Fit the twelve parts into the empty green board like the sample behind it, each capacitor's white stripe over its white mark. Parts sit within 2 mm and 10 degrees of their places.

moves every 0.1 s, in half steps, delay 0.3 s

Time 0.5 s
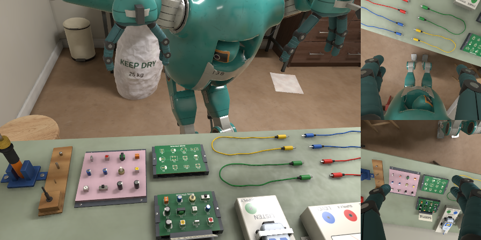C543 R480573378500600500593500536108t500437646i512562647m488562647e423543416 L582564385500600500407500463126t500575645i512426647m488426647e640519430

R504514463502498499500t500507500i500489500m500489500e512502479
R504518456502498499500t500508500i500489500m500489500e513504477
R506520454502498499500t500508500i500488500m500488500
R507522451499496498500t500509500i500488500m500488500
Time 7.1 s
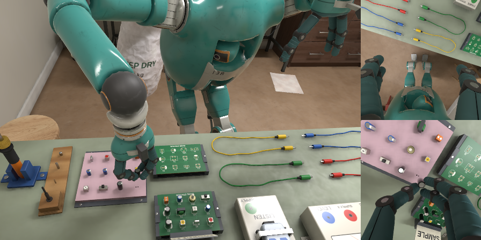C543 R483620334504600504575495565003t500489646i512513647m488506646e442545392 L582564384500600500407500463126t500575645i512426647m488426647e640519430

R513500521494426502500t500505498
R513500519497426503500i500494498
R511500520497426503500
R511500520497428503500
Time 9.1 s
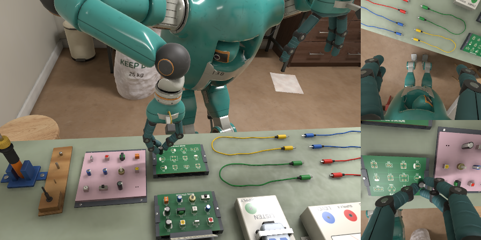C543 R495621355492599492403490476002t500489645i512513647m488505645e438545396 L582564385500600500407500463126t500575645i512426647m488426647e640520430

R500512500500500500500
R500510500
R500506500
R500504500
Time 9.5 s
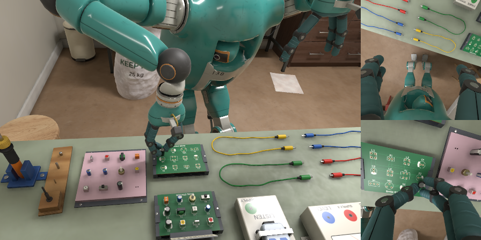C543 R496624356492599491407490465002t500489645i512513647m488505645e439545395 L582564385500600500407500463126t500575645i512426647m488426647e640520430

Ri500493497
hold
hold
hold
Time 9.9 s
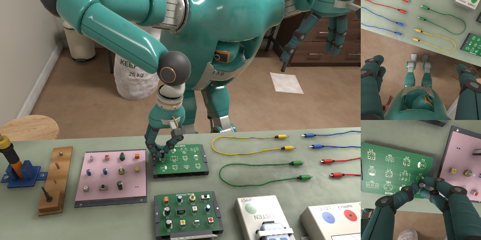C543 R496625356492599491407489465002t500489645i512513647m488505645e439545395 L582564385500600500407500463126t500575645i512426647m488426647e640520430

R502502499500504500500
R504504499
R502504499
R500504500
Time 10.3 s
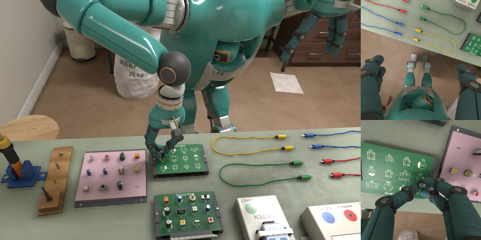C543 R496626356492599491407489465002t500489645i512512647m488505645e439545395 L582564385500600500407500463126t500575645i512426647m488426647e640520430

hold
R500504500
hold
R500504500
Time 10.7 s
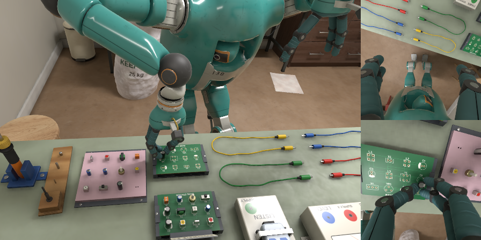C543 R496626356492599491406489467002t500489645i512512647m488505645e440545394 L582564384500600500407500463126t500575645i512426647m488426647e640520430

R500504500
R500504500
R502504499
hold
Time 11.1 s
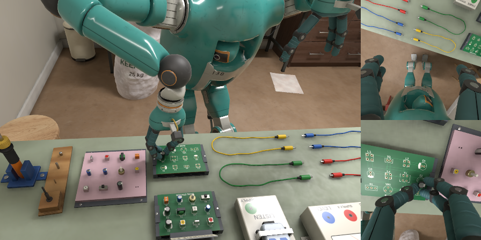C543 R496627356492599491406489467002t500489645i512512647m488505645e440545394 L582564384500600500407500463126t500575645i512426647m488426647e640520430

R500502500
hold
hold
R498500501500490500500t500503499i500494498
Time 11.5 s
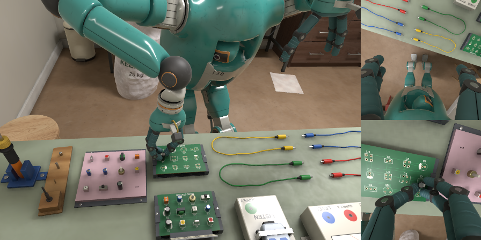C543 R496628356492599491406489467002t500489645i512512647m488505645e440545394 L582564384500600500407500463126t500575645i512426647m488426647e640520430

R498500501500480500500t500501500i500498500
R500500500500484500500t500499500i500501500m500501500
R500500500t500498500i500502500m500503500
Rt500497499i500503499m500504500
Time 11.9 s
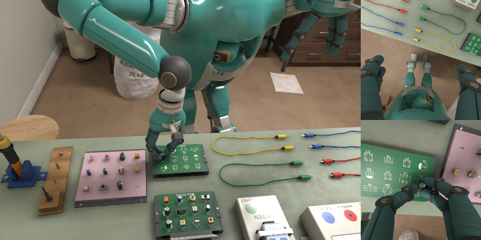C543 R496628356492599491406489466002t500489645i512512647m488505645e440545394 L582564385500600500407500463126t500575645i512426647m488426647e640520430

Rt500495500i500504500m500505500
R500496500i500504500m500508501
R500490500i500501500m500507501
R499484498i500499500
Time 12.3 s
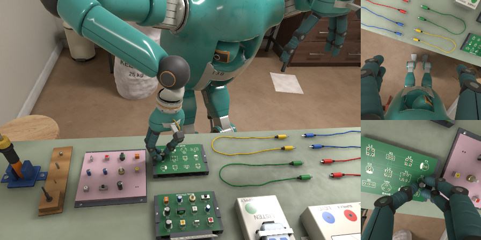C543 R496628356493599491410489458006t500487645i512515647m488507645e439545394 L582564384500600500407500463126t500575645i512426647m488426647e640520430

R497480497m500503501
R488480489m500502500
R473480477502498499500
R455482460
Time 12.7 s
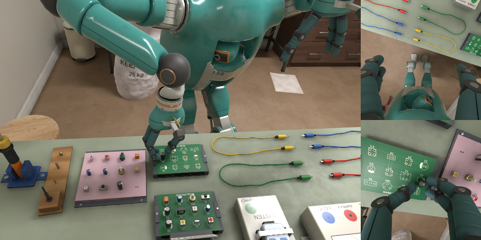C543 R496626356493599491410489458015t500483646i512517647m488514646e439545395 L582564385500600500407500463126t500575645i512426647m488426647e640520430

R439490444504498499500
R430500435504498499500
R427506434504496499500
R434514442504496499500
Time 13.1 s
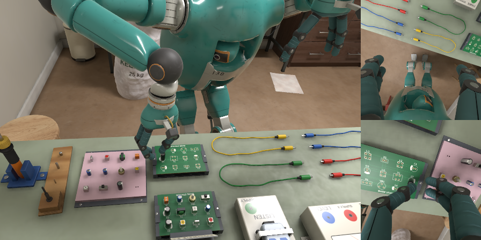C543 R492622352493599491410490457016t500483646i512516647m488516646e436545397 L582564385500600500407500463126t500575645i512426647m488426647e640520430

R448518452
R468520468
R484520484500500500500
R494520494
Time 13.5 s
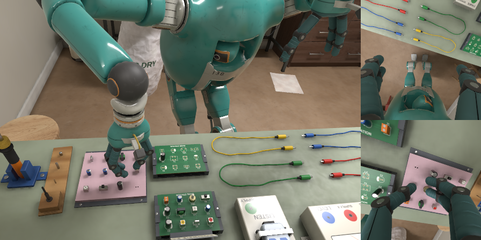C543 R476623338495600495411493455016t500483646i512516647m488516646e435546398 L582564384500600500407500463126t500575645i512426647m488426647e640520430

R499518498
R500514500
R501510502
R500506500
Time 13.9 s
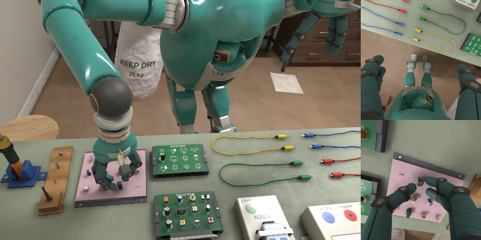C543 R471627333495600495411494455016t500483646i512516647m488516646e437547396 L582564385500600500407500463126t500575645i512426647m488426647e640520430

R500504500
hold
hold
hold
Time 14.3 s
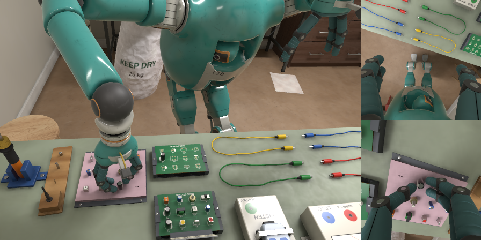C543 R471630333495600495411494455016t500483646i512516647m488516646e438547395 L582564385500600500407500463126t500575645i512426647m488426647e640520430

R499500503
R497500505
hold
hold
hold
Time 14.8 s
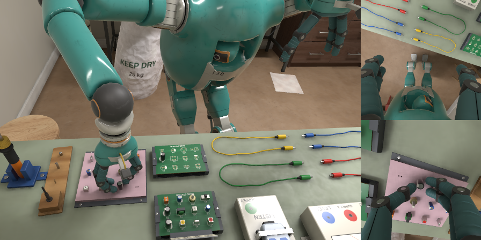C543 R471630333495600495411494455016t500483646i512516647m488516646e437547396 L582564384500600500407500463126t500575645i512426647m488426647e640520430

Rt500505500i500494500m500496500
hold
Rt500505500i500494500m500496500
Rm500496500
Rt500500499i500499499m500496500
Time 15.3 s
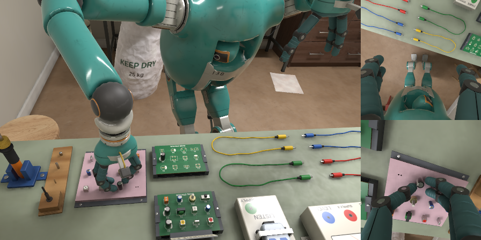C543 R470630334495600495411494455012t500486646i512514647m488515646e437547396 L582564384500600500407500463126t500575645i512426647m488426647e640520430

R500502500m500496500
Rm500495500
Rm500495500
Rm500500499
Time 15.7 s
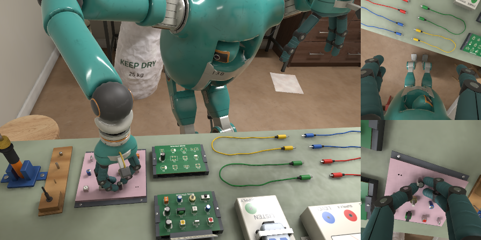C543 R471630334495600495411494455007t500487646i512512647m488510646e437547396 L582564385500600500407500463126t500575645i512426647m488426647e640520430

Rt500504499i500496499m500499499
Rt500505498i500495498m500499498
Rt500504499i500496499m500499500
R500496500m500499500
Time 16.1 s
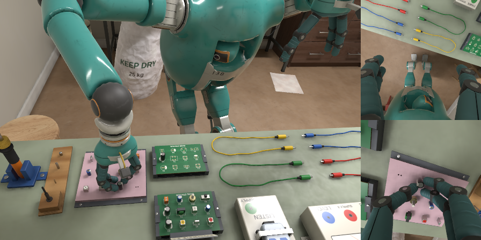C543 R470630334495600495411494455006t500487645i512512647m488506646e437547396 L582564385500600500407500463126t500575645i512426647m488426647e640520430

R500490500
R500480500i500495498m500499500
R500472500t500504499i500494498
R508468504
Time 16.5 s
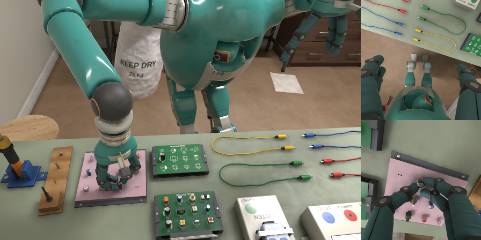C543 R470630334495600495411494455004t500488645i512512647m488505645e437547396 L582564384500600500407500463126t500575645i512426647m488426647e640520430

R518466511500502500500
R536468520499504503500i500494498m500499499
R555476532497508503500
R570488540497510503500
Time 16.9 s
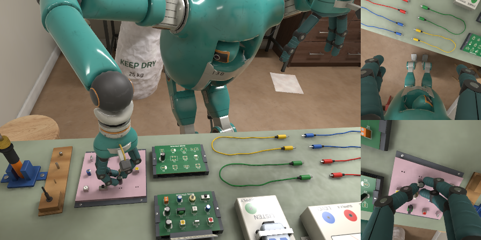C543 R472624335495600495411494455003t500488645i512512647m488505645e436546397 L582564384500600500407500463126t500575645i512426647m488426647e640520430

R576500544497510503500
R573510541499510503500
R563514536498508501500
R545516527498506501500e520500483
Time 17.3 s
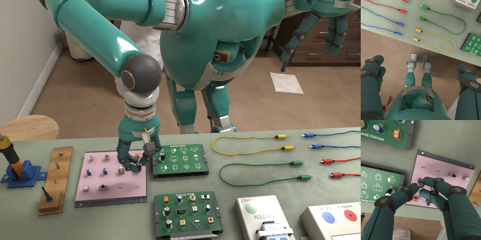C543 R482619340493600493409491460002t500488645i512512647m488504644e437545397 L582564385500600500407500463126t500575645i512426647m488426647e640520430

R526516515
R511516507500502500500
R503512501
R500510500
